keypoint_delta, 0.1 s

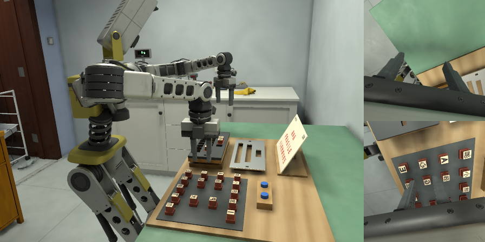R 46 348 791, 1 100 1, 96 0 -26, 33. L 198 295 1336, 0 100 0, 56 0 -83, 80. Base. Camera 448, -1 28 96, 100 5 0

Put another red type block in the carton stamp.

R496520479499500499499501499 L500500500 B500500500
